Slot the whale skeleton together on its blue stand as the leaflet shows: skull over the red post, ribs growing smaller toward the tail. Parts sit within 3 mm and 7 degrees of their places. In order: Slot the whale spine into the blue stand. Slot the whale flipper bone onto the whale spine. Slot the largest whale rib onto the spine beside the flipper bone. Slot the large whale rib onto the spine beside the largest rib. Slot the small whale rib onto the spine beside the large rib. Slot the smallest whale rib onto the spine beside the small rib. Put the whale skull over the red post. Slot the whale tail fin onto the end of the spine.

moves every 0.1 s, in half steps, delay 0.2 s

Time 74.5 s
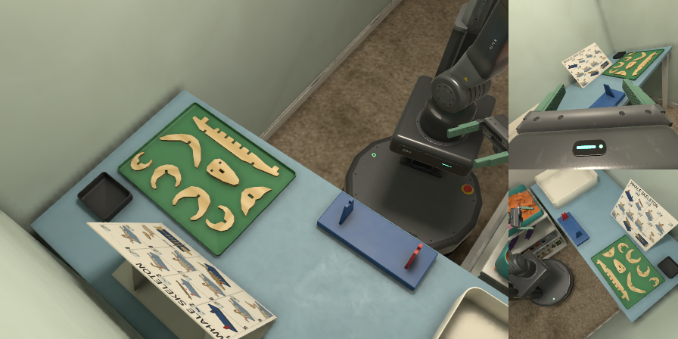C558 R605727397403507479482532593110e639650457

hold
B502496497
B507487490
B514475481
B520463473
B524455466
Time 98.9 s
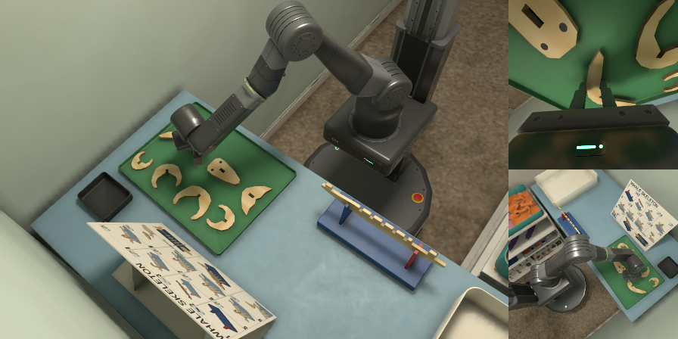C558 R437791451491595531404500471026e513677447

R502496501
hold
hold
R512482494500504497500
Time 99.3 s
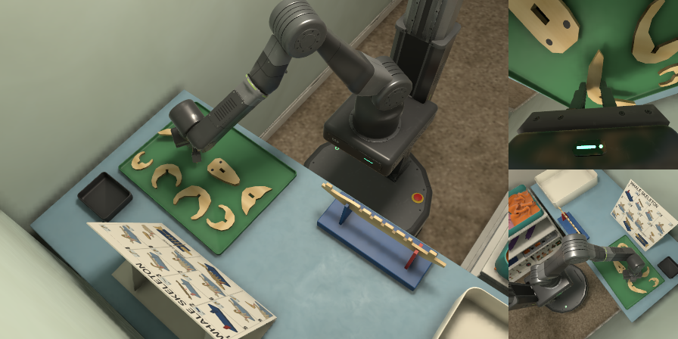C558 R437787451491595531404500471026e514675448

R528466485500506493500
R554458473501512486500
R578458460501518478500
R591460450500522473500
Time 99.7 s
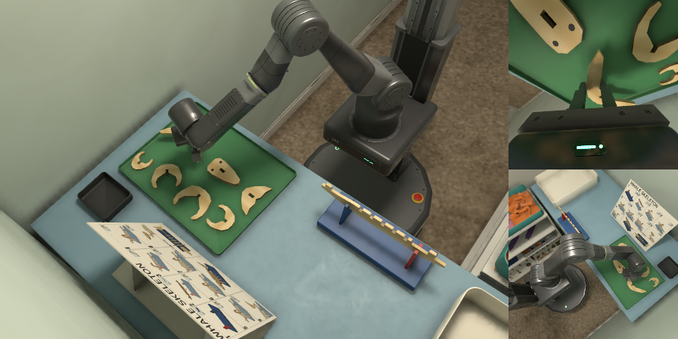C558 R440783450494595531404503473026e516674448

R596462446498522472500
R597466447499522470500
R600466447499524470500
R600466444499524470500
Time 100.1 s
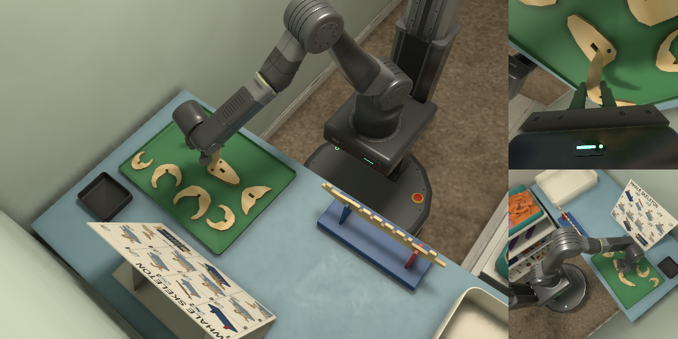C558 R456776441512594531403518486026e523670445

R597466444499522470500
R595468443501522468500
R597468441501524468500
R597468441502524470500
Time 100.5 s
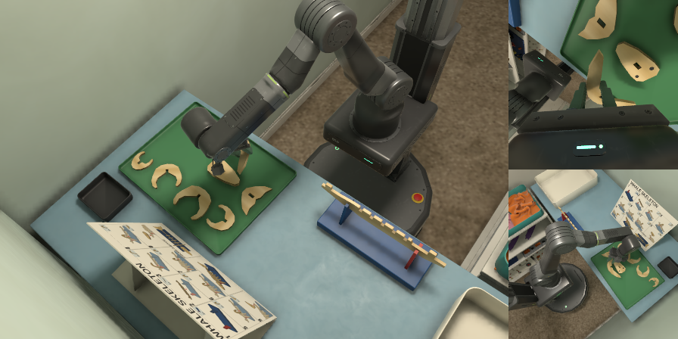C558 R480768427540588525409541504026e529667442

R595466440501522468500
R592466441501522468500
R591466440499522470500
R589466438501522468500
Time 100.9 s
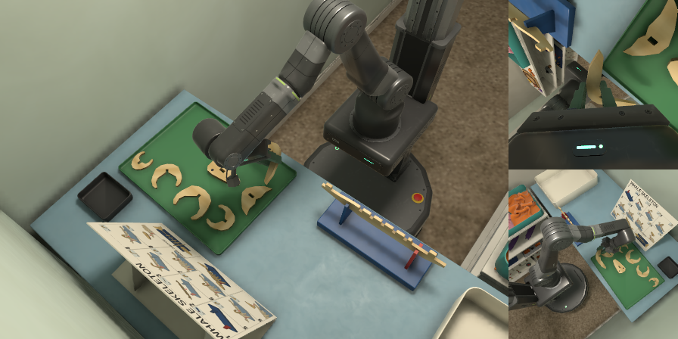C558 R500761414563576518422560519026e533666440

R586468439501522468500
R583470436501522468500
R580472434501522468500
R576474432501522468500
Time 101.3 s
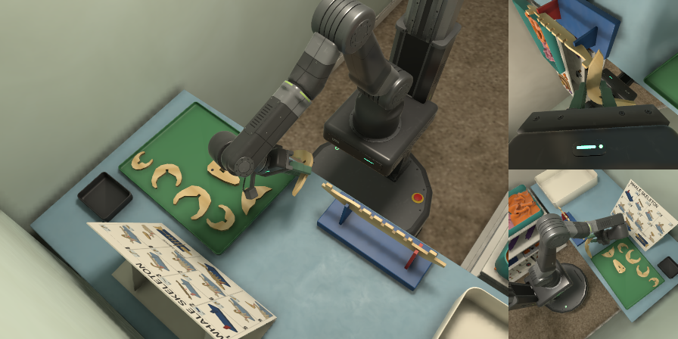C558 R520754401580559507442576530026e537665438

R573478429501520468500
R570484427501520468500
R565488426502520467500
R563490427502520467500
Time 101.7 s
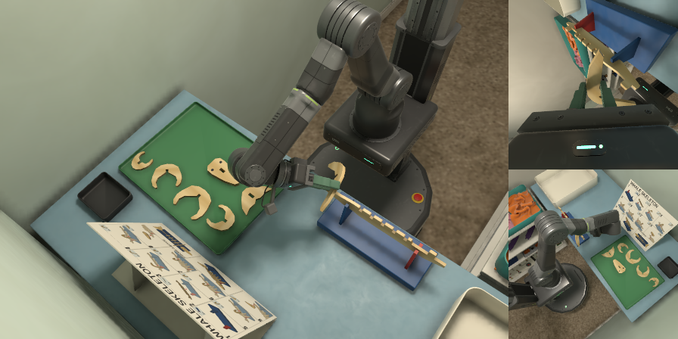C558 R535749388591541495463585537026e540665434

R562496428501522468500
R559504429499522467500
R559510432499520467500
R560522437502520467500
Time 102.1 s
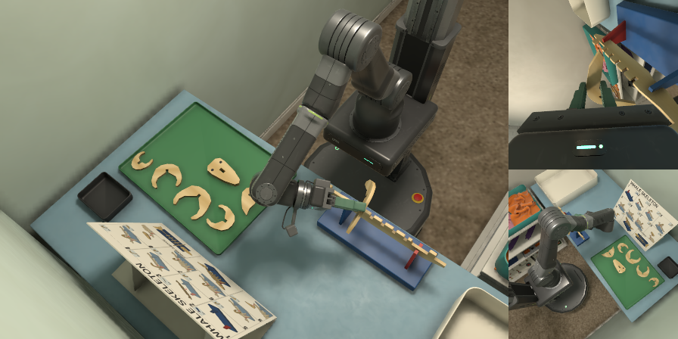C558 R551746369597516480494591542026e540669427

R560534447502520470500
R555546465502518474500
R546550481501514481500
R526546492501508488500
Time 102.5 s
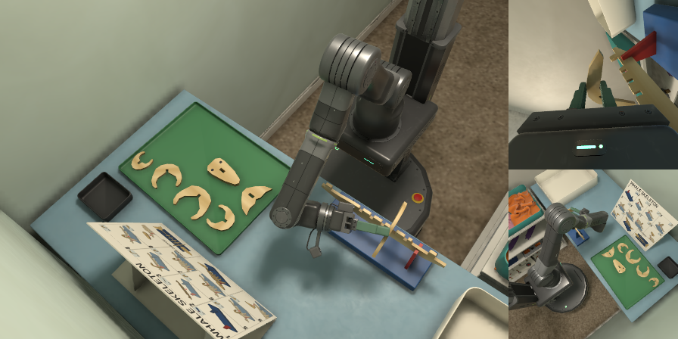C558 R564751355594492467522589541026e539676417

R508536499
R500520503
R500506503
hold
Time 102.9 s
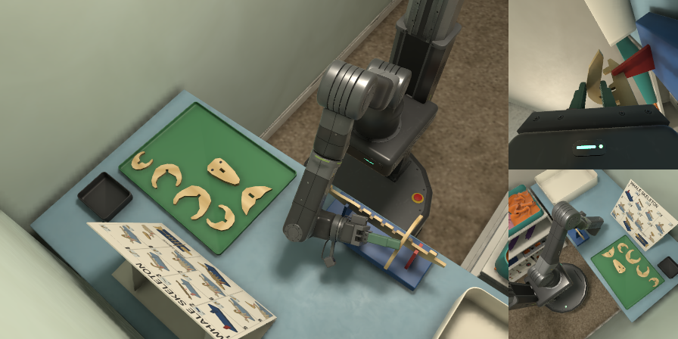C558 R570761352590483461533586539026e537684408

hold
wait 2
R498498503
hold
hold
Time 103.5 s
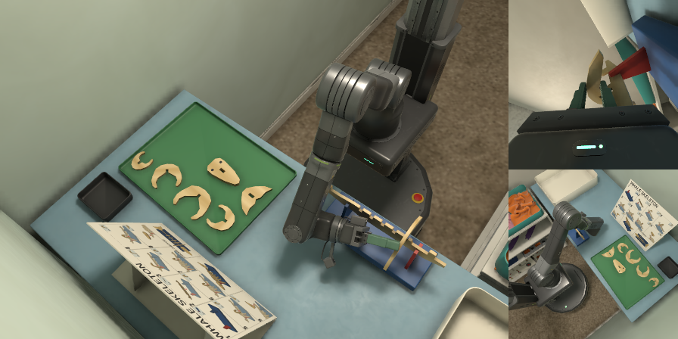C558 R570762353590483461533586540026e537685408

hold
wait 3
R503510502499502502500
R504520501
R504524501
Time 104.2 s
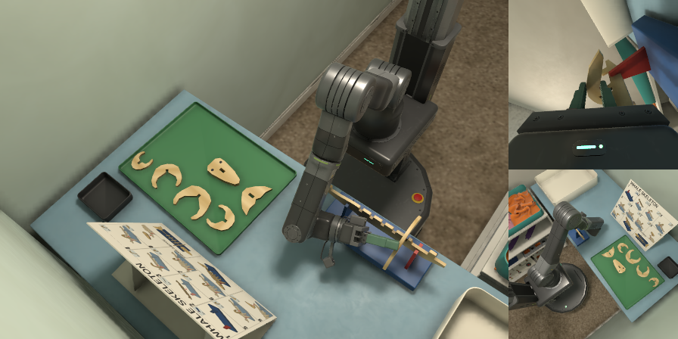C558 R570762353590483460533586539026e537684408

R502522501
R500518503
R500516503
hold
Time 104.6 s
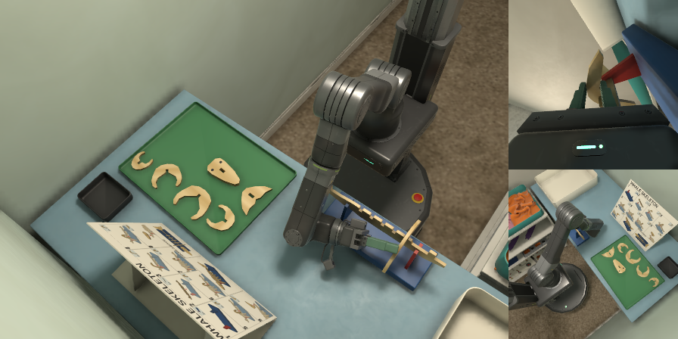C558 R570767353590484460533586539026e535688405

hold
hold
R500500500500500500515
hold
hold
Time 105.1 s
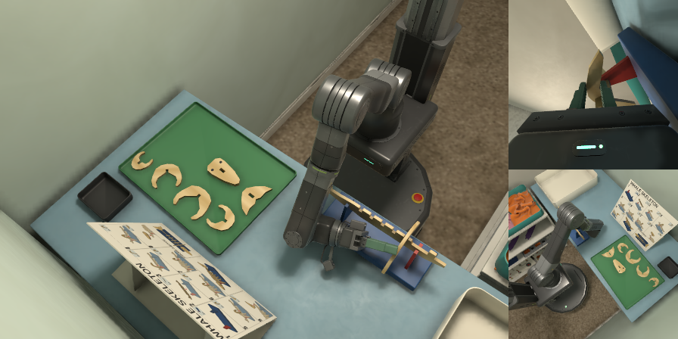C558 R570769353590484460533586539026e535689404

R500498503
hold
hold
hold
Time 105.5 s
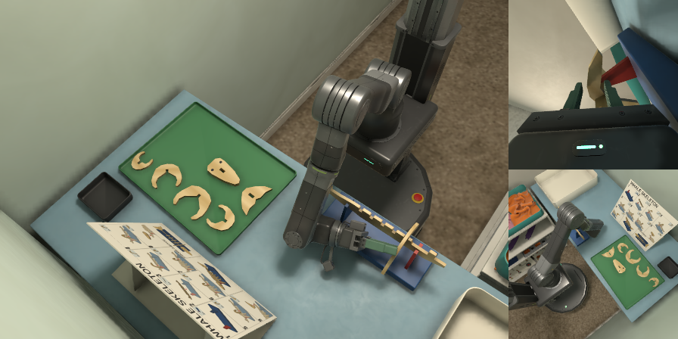C558 R570769352590484460532586539041e535690404

hold
hold
hold
R483496510
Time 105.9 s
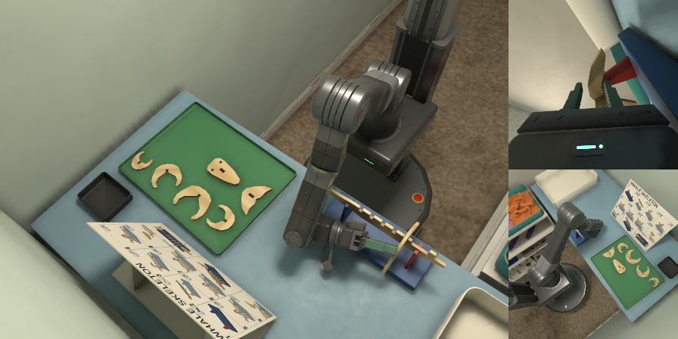C558 R570769353590484460533586539041e535689404

R464488516
R455468504498502506500
R454450489497506515500
R450454484495508524500
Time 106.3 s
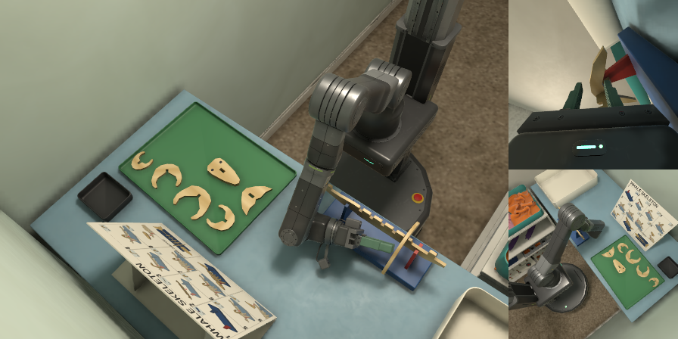C558 R566768354590484460533586539041e533689406

R443468483495510531500
R437484494495512534500
R435492508494512535500
R436498518494512535500
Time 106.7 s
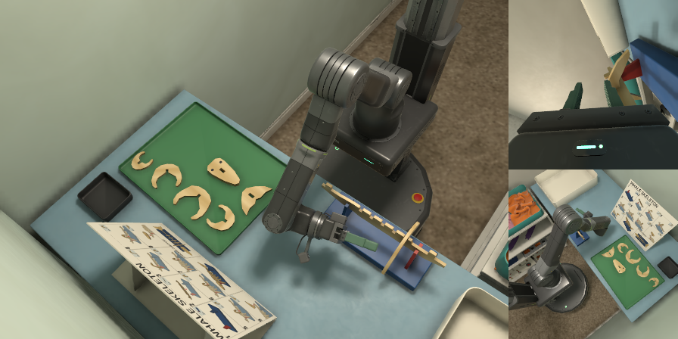C558 R556760351590495456522591535041e533680416

R435502522495514534500
R433506528497514535500
R433508531497512535500
R434510534494510535500
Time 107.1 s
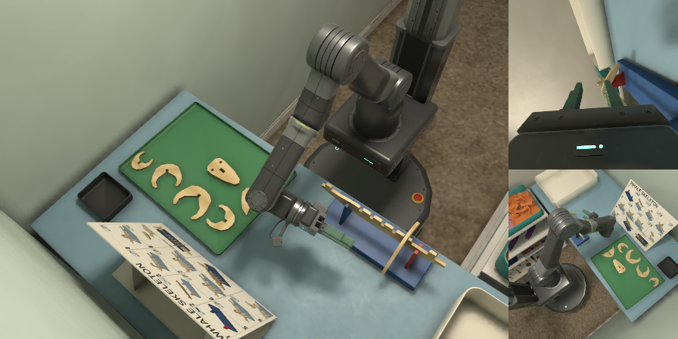C558 R540759354582519446498595530041e533673426

R433510535494512535500
R431510537497512535500
R431510537497512535500
R429510537494512535500
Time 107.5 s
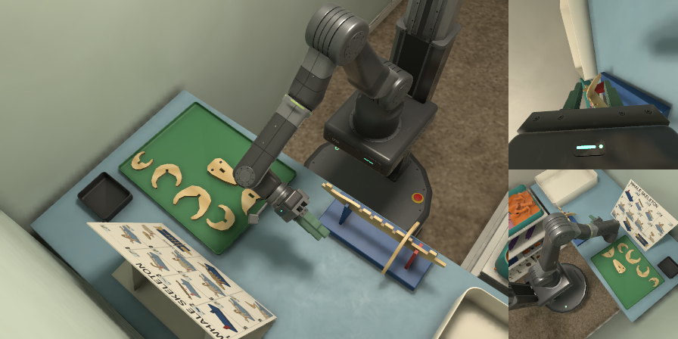C558 R524761361569537438475593528041e534668435

R427510539496512536500
R429510540497512535500
R429510540497512535500
R428508542497510535500
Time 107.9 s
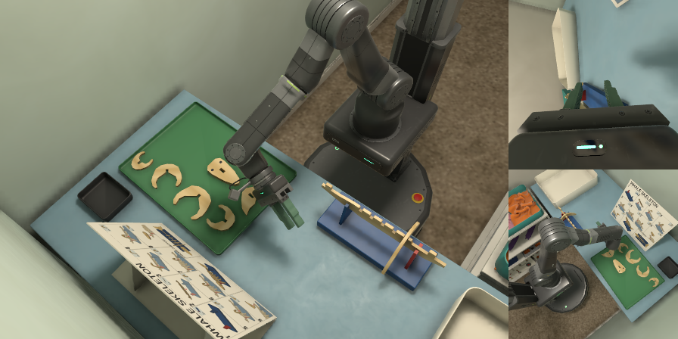C558 R508764369551552431453584528041e534664442

R428508542499510536500
R428508542499512536500
R428504542497512535500
R427504543499512536500
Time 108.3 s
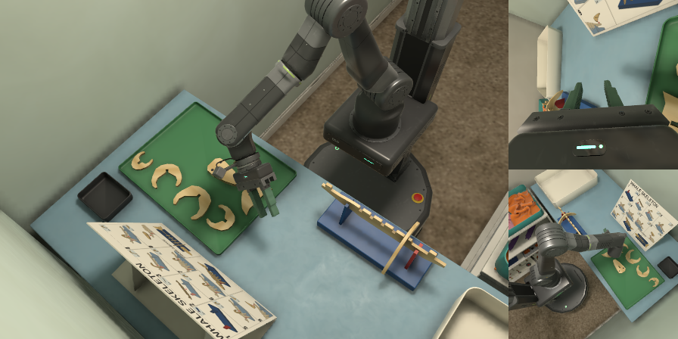C558 R491766379530561427435569531041e534663449

R427504543499512536500
R428504544500512534500
R428504544500512534500
R427502543501512536500
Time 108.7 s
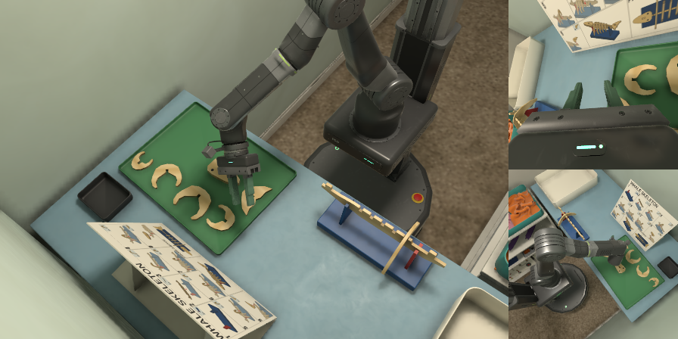C558 R474767388506565424422550537041e533661454

R427502543501512536500
R428502544501512536500
R427504546501512536500
R427506546501514536500
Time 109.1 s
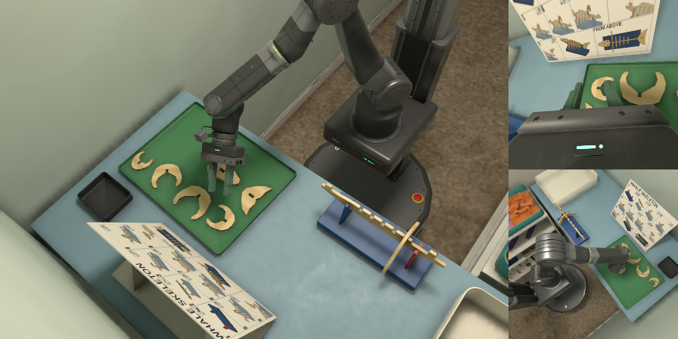C558 R458768398482563425415528544041e531662458

R432512542504514532500
R457534526504508522500
R480554508
R491552496500502503500
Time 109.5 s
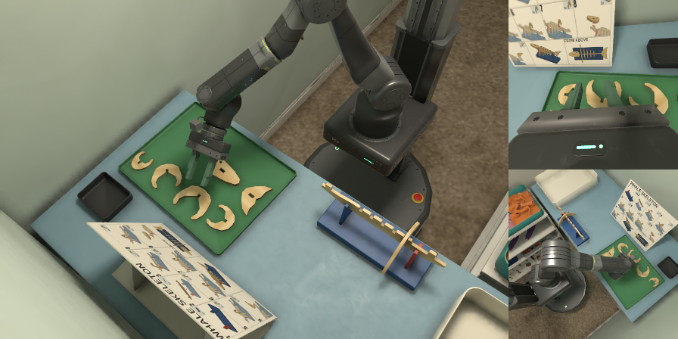C558 R441770408459557429415504552041e525664461

R494536491
R500518493
hold
hold
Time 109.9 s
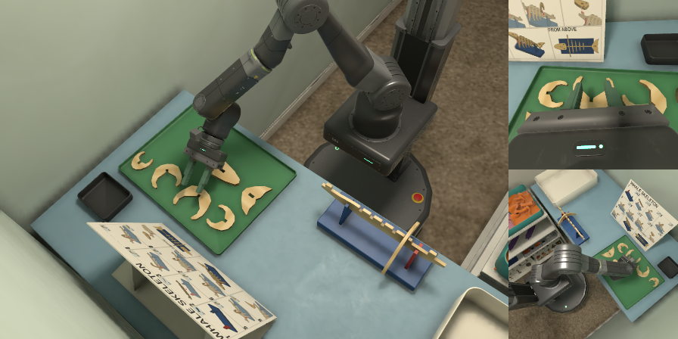C558 R437781408455556430416500554041e517670460

hold
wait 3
R506498499
hold
hold
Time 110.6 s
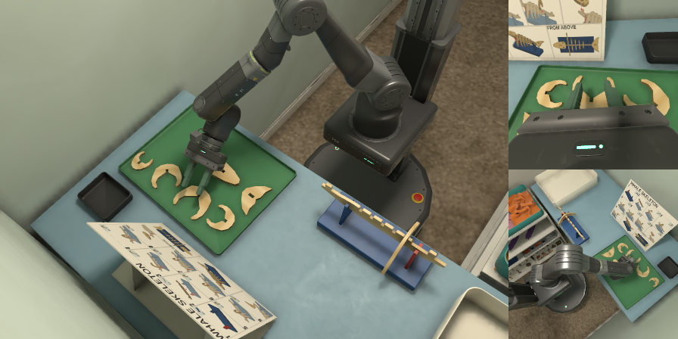C558 R437782408455556430416500554041e516671460

hold
R502498501500500500540
R502498501500500500540
R503498500499500502540
R503498500499500502540
R503498500500500500535
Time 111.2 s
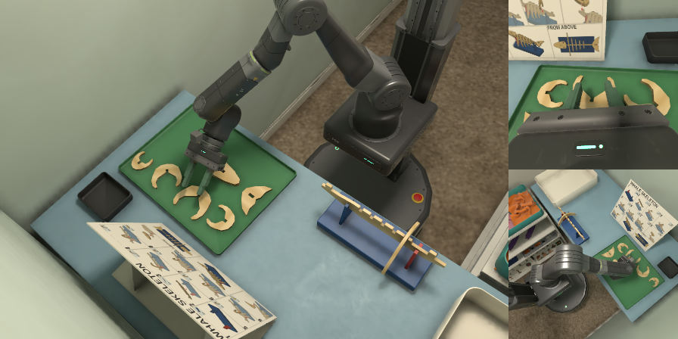C558 R438782407455556430416500554054e516671460

hold
hold
hold
hold
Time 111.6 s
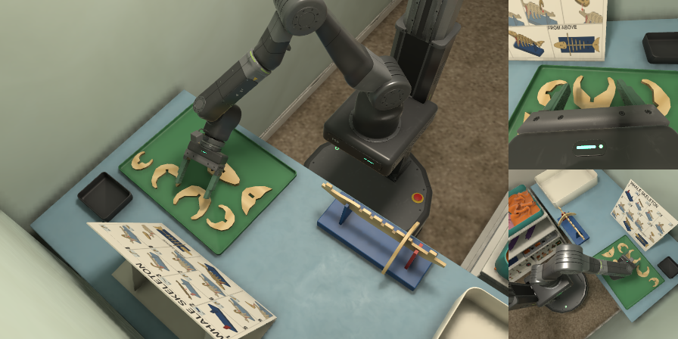C558 R438782407455555430416500554100e516671460

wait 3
R495514489
R490530480
R489538477
R495534484
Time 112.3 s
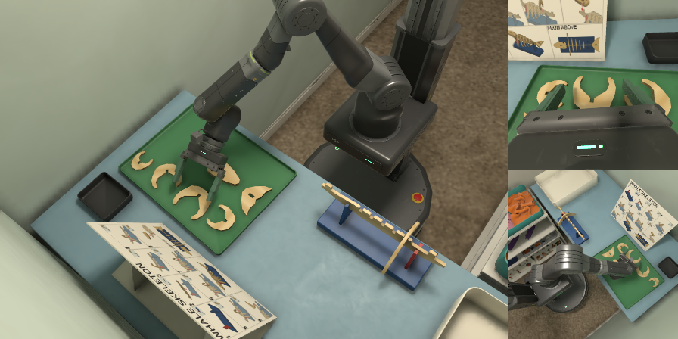C558 R437783406455555430416500554110e515672459

R499528492
R501520498
R502510501
hold
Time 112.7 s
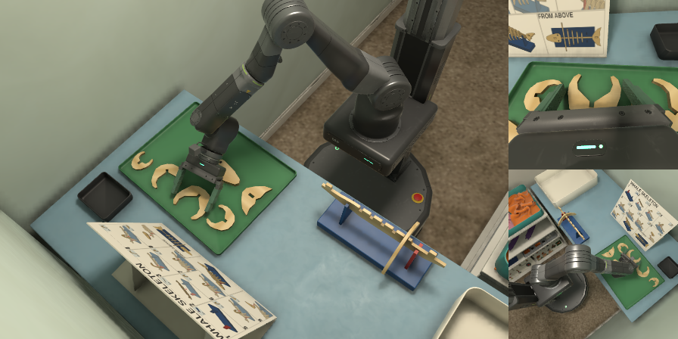C558 R435791403455555430416500554110e509677457

hold
R503498500500500500484
hold
hold
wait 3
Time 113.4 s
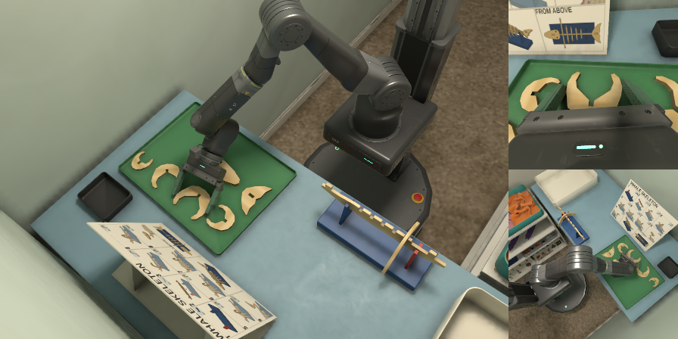C558 R435793403455555430416500554110e508678457

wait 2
R502496501
R502482501
R502468501
R503464500
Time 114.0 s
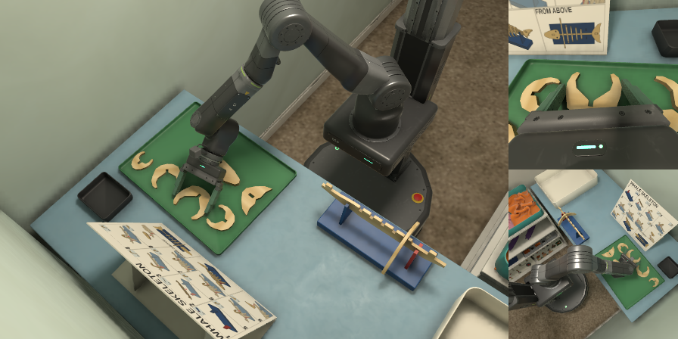C558 R435793403455555430416500554106e508678457

R501468498
R503480500
R503492500
hold
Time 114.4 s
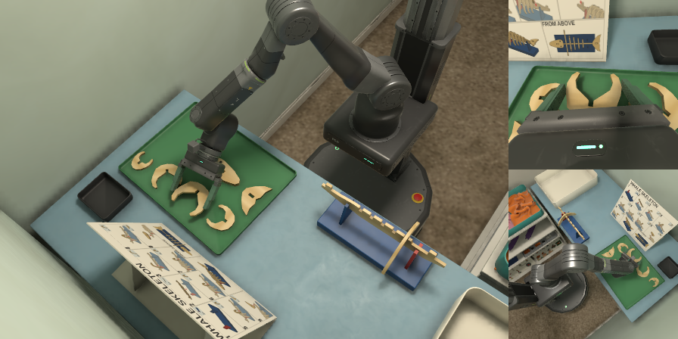C558 R435786403455555430416500554106e512674457

hold
R507482497499496504500
R514466495501490508500
R524460490503484517500
